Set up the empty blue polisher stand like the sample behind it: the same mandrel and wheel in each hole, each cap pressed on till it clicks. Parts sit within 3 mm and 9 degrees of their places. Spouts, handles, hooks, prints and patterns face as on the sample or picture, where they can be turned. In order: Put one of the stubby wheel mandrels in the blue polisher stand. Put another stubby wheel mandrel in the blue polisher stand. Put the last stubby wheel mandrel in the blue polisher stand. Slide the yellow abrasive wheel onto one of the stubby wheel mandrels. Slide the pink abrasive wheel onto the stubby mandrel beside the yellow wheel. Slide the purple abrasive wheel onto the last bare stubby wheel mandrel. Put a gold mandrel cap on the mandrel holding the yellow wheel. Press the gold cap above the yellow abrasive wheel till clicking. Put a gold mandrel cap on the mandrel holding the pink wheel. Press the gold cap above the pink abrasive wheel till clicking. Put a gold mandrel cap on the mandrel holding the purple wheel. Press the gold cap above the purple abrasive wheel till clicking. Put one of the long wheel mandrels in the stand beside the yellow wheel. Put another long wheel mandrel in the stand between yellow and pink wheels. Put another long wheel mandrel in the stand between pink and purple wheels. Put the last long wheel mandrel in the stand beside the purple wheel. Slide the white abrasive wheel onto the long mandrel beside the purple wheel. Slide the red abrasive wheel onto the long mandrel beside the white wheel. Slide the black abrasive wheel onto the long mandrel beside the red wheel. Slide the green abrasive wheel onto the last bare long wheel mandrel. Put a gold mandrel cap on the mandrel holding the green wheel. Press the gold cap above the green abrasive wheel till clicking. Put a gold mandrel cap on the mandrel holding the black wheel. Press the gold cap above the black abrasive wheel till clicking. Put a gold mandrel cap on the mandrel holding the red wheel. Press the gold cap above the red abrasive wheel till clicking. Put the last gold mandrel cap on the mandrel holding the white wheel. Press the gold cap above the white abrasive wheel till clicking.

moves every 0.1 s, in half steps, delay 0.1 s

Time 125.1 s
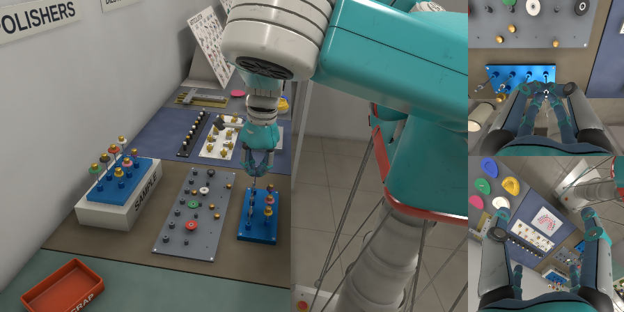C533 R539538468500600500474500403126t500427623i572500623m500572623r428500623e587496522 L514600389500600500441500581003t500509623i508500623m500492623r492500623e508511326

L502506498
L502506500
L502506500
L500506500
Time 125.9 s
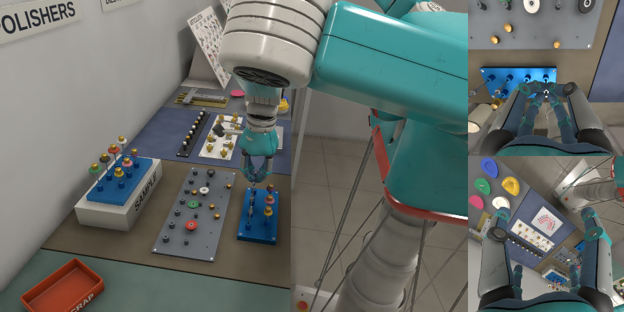C533 R539538468500600500474500403126t500427623i572500623m500572623r428500623e587496522 L514604389500600500441500581003t500509623i508500623m500492623r492500623e508513327

hold
Lt500497498i495500498m500504498r505500498
L502498500t500501500i499500500m500501500r501500500
Lt500502500i502500500m500498500r499500500
Lt500503500i503500500m500497500r497500500
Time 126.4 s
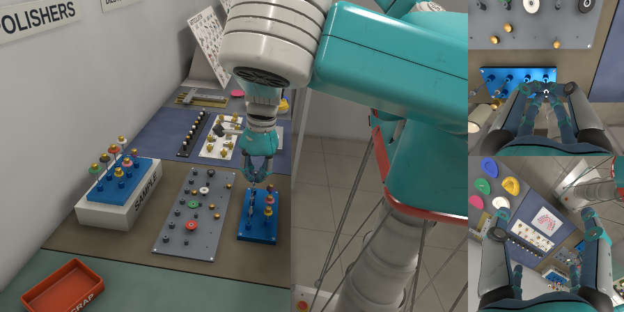C533 R539538468500600500474500403126t500427623i572500623m500572623r428500623e587496522 L514604389500600500441500581005t500510623i509500623m500491623r491500624e508513327

L502500498t500503500i504500500m500496500r496500500
Li503500500m500497500r497500500
Lm500497500r497500500
L502492500t500501500i502500500
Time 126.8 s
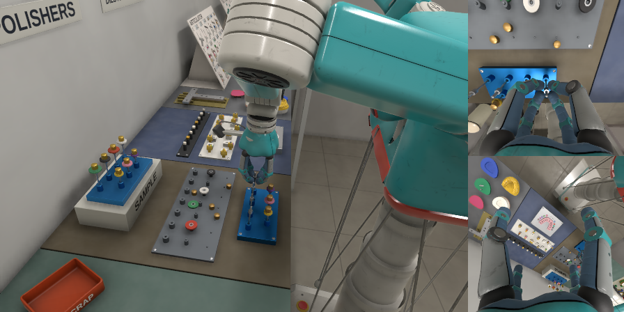C533 R539538468500600500474500403126t500427623i572500623m500572623r428500623e587496522 L514605389500600500441500581012t500513623i512500623m500488623r488500623e507513327

L502486500
L500474500
L496464500t500504500i504500500m500495500r496500500
L478462499500498500500t500508500i508500500m500492500r492500500e507478491
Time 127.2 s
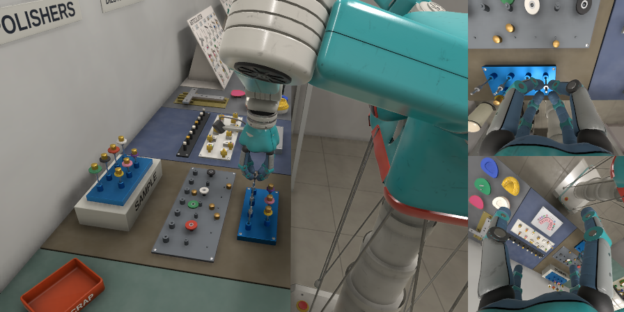C533 R539538468500600500474500403126t500427623i572500623m500572623r428500623e587496522 L514601389500600500441500581014t500514623i514500623m500486623r486500623e508512326

L456470499500496500500
L430482498500496500500
L412492498500496500500
L407508499500494500500
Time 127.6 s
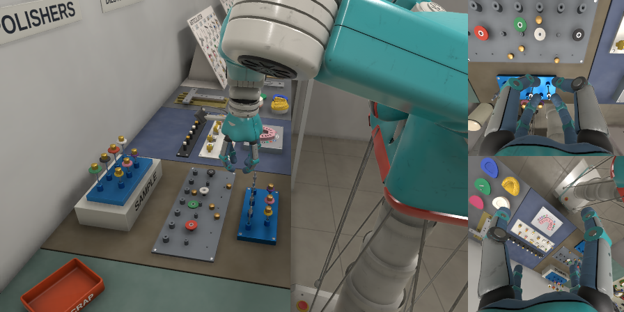C533 R540538468500600500474500403126t500427623i572500623m500572623r428500623e587496522 L502596388500600500439500579029t500521623i521500623m500479623r479500623e509510324

L415524500
L440540499500496500500
L466550498500494502500
L486542498
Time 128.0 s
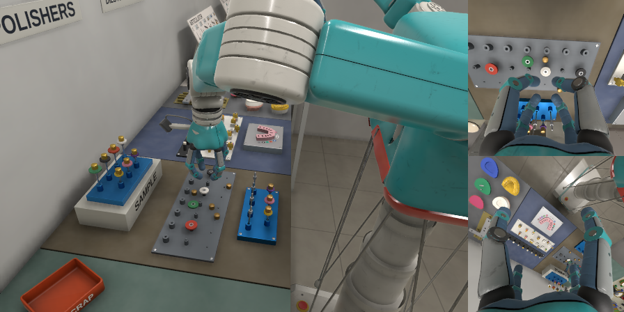C533 R539538468500600500474500403126t500427623i572500623m500572623r428500623e587496522 L486603388501600499436501577029t500522623i522500623m500479623r478500623e507517325

L498526502502496502500
L500512500
L500502498500498500500
hold
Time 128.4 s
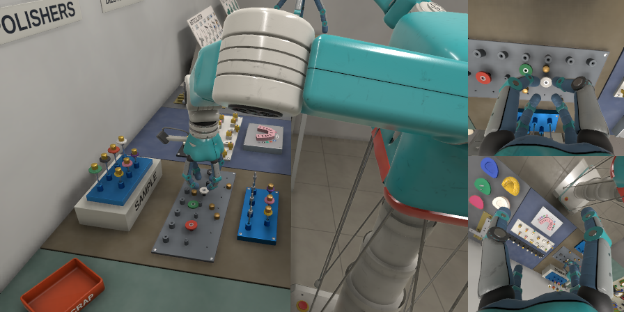C533 R539538468500600500474500403126t500427623i572500623m500572623r428500623e587496522 L485609388500600500434500575029t500522623i522500623m500479623r478500623e506522326

hold
hold
L502510500
L502520500
L502524500
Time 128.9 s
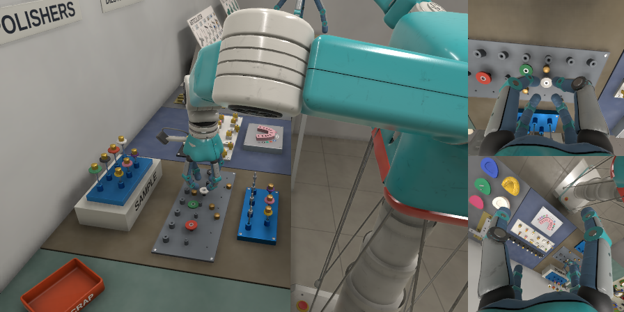C533 R540538468500600500474500403126t500427623i572500623m500572623r428500623e587496522 L485610388500600500434500575029t500522623i522500623m500479623r478500623e506522327

L502520500
L502514498
L500506500t500496500i496500500m500503500r505500500
Li495500500m500504500r506500500
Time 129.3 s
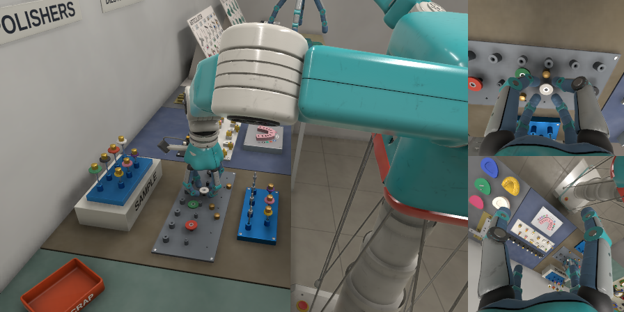C533 R539538468500600500474500403126t500427623i572500623m500572623r428500623e587496522 L485614388500600500434500575029t500522623i522500623m500479623r478500623e505525328

Lt500496500i495500500m500504500
Lt500496500i495500500m500504500r506500500
L502496498t500496500i495500500m500504500r506500500
Lt500496500i495500500m500504500r502500499
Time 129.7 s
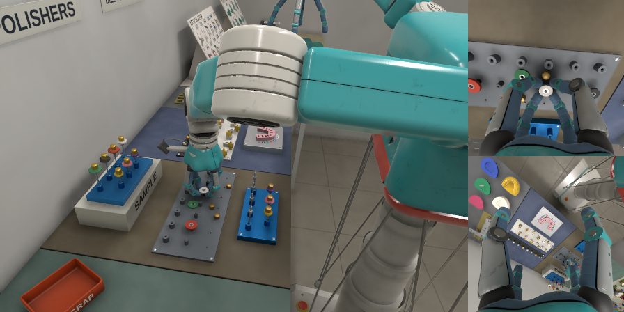C533 R539538468500600500474500403126t500427623i572500623m500572623r428500623e587496522 L485615388500600500434500575021t500517623i517500623m500482623r484500624e505526328

Lt500501500i500500499m500505500r501500499
Lt500497498i494500497m500504498r508500496
Lt500496498m500505497
Lm500504497
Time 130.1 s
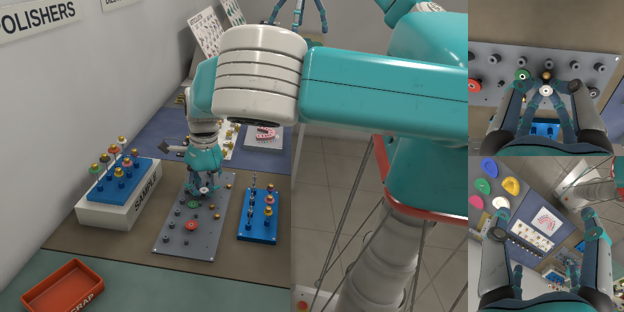C533 R539538468500600500474500403126t500427623i572500623m500572623r428500623e587496522 L485615388500600500434500575018t500516623i516500623m500485624r484500624e505526328

hold
hold
L502488500i494500497
L502478500
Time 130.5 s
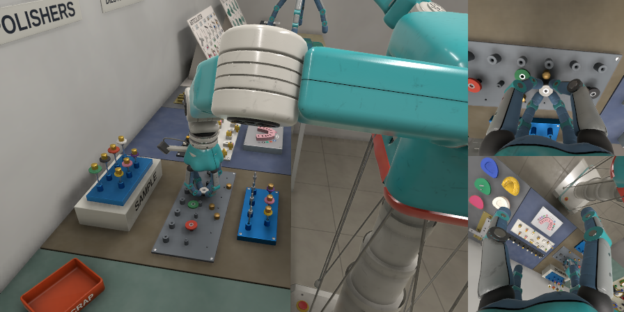C533 R539538468500600500474500403126t500427623i572500623m500572623r428500623e587496522 L485615388500600500434500575017t500515623i515500623m500485623r485500624e505526328

L502464500500502500500m500505498
L502454498500504500500e505470493
L510436499500504500500e507458491
L520422500500504500500e510452487
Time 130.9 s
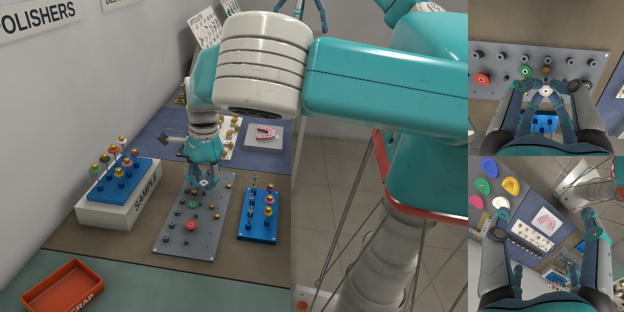C533 R539538468500600500474500403126t500427623i572500623m500572623r428500623e587496522 L485608388500600500435500576017t500515623i515500623m500485623r485500624e506521327

L544428499500504500500e512450483
L570448500500504500500
L589470500500504500500
L593490501500504500500
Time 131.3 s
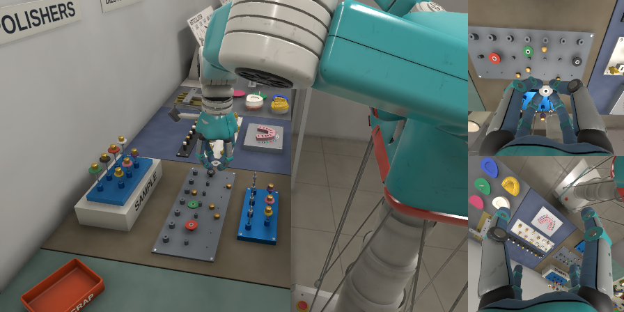C533 R539538468500600500474500403126t500427623i572500623m500572623r428500623e587496522 L494594388500600500437500578017t500515623i515500623m500485623r485500624e508511323

L581502500
L566508500498504498500
L544512499498504498500
L524512501500504500500
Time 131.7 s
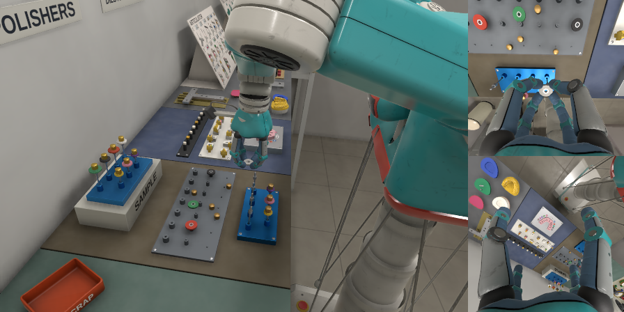C533 R540538468500600500474500403126t500427623i572500623m500572623r428500623e586496522 L511594388500600499440500580017t500515623i515500623m500485623r485500624e509507324

L512508499
hold
hold
hold
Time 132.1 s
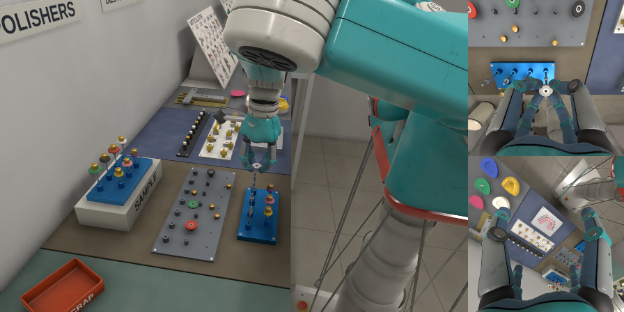C533 R539538468500600500474500403126t500427623i572500623m500572623r428500623e586496522 L514596389500600499441500581017t500515623i515500623m500485623r485500624e509508325

hold
L500500500
L498504502
L498506502
L500506502
L502508500
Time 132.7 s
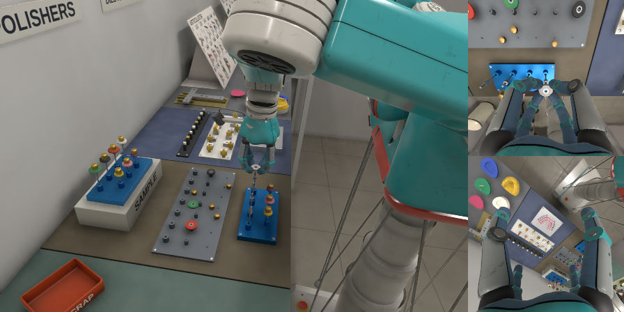C533 R539538468500600500474500403126t500427623i572500623m500572623r428500623e587496522 L513598389500600499441500581017t500515623i515500623m500485623r485500624e509509325

L502508500t500496498i494501498r507501497
L502508498
L502508498
L502508500
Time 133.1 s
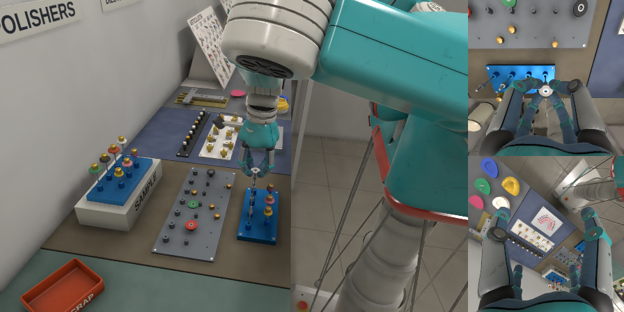C533 R539538468500600500474500403126t500427623i572500623m500572623r428500623e587496522 L514600389500600499441500581017t500515623i515500623m500485623r485500624e508510326

L500506500
L500506498
L502508496
L504506497
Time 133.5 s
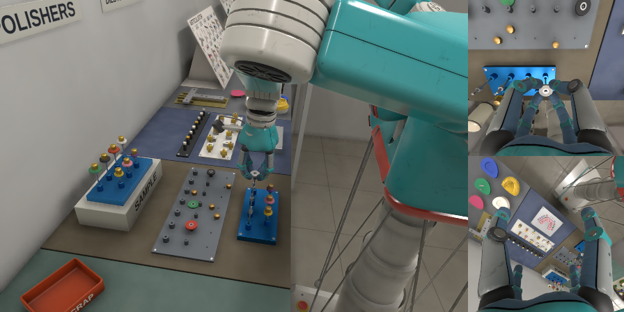C533 R539538468500600500474500403126t500427623i572500623m500572623r428500623e587496522 L513602389500600499441500581017t500515623i515500623m500485623r485500624e508512326

hold
hold
L502496500
hold
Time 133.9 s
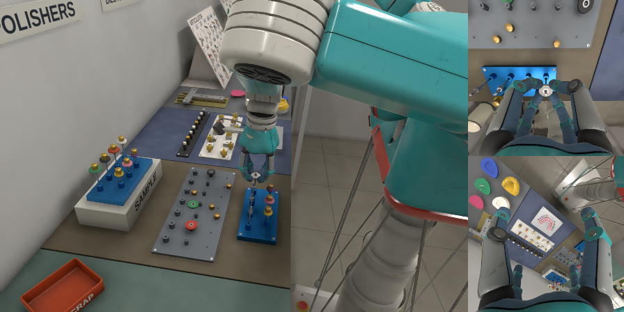C533 R539538468500600500474500403126t500427623i572500623m500572623r428500623e587496522 L514603388500600499441500581017t500515623i515500623m500485623r485500624e508512326

Lt500498499i497501499m500502499r504501499
L502498500t500499500i499500500m500501500r501500500
L502500500t500502500i502500500m500498500r498500500
Lt500503500i503500500m500497500r497500500
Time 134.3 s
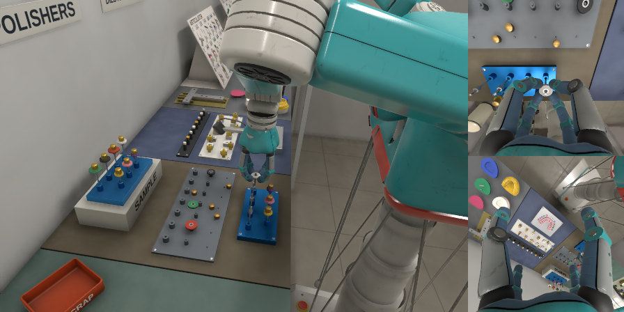C533 R539538468500600500474500403126t500427623i572500623m500572623r428500623e587496522 L514603389500600499441500581018t500516623i516500624m500484623r484500624e508512326

Lt500504500i504500500m500496500r496500500
Lt500503500r497500500
Li503500500r497500499
Lt500501500
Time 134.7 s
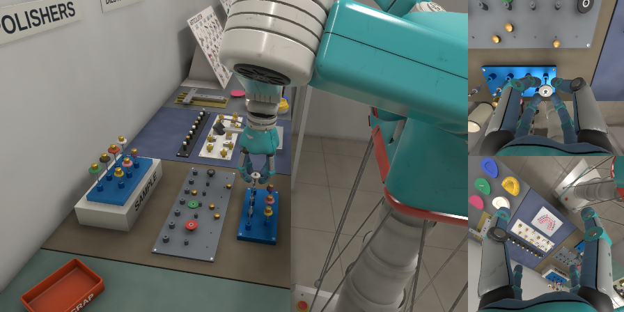C533 R539538468500600500474500403126t500427623i572500623m500572623r428500623e587496522 L514603389500600499441500581025t500519623i519500624m500481623r481500624e508512326

hold
L500494500
L500490500
L502482500e504486498
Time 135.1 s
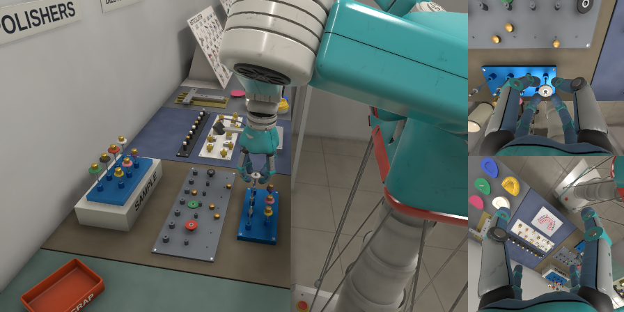C533 R539538468500600500474500403126t500427623i572500623m500572623r428500623e587496522 L514603389500600499441500581027t500520623i521500624m500480623r480500623e508512326

L502472498t500501500m500499500r499500500e506480497
L491468489t500503500i502500499m500497500r498500500e506482483
L475470477e506486466
L453478458i502500500r498500500e506494452
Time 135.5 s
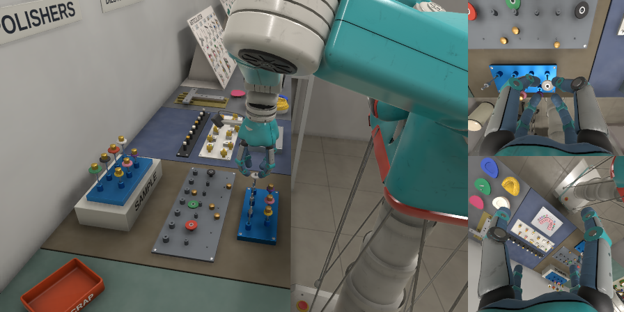C533 R540538468500600500474500403126t500427623i572500623m500572623r428500623e587496522 L512597387500600499441500581030t500522623i521500623m500479623r479500623e509509325

L432488442
L421494434
L419498432
L421504432
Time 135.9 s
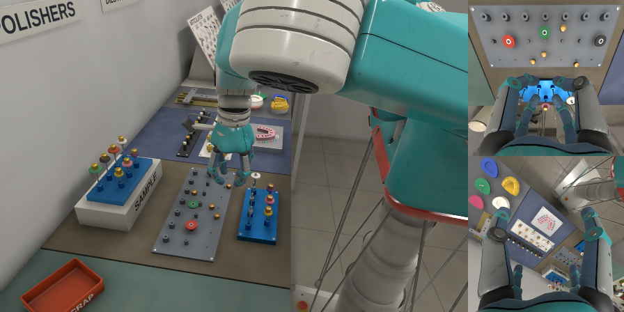C533 R539538468500600500474500403126t500427623i572500623m500572623r428500623e587496522 L497595375500600500441500581033t500523623i523500623m500477623r477500623e510509313

L423512434
L436530446
L458550463
L478552481
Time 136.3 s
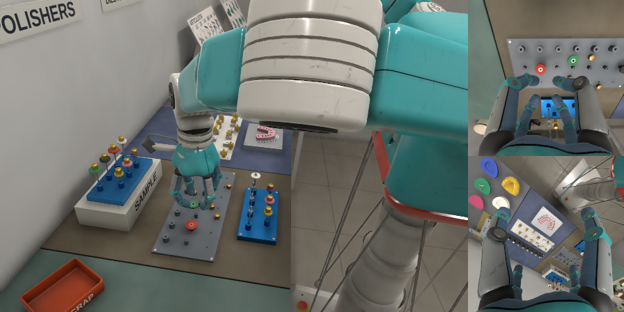C533 R539538468500600500474500403126t500427623i572500623m500572623r428500623e587496522 L482601362500600500441501581033t500523623i523500623m500477623r477500623e511514304

L493538493e493516511
L500520500e497504508
hold
hold
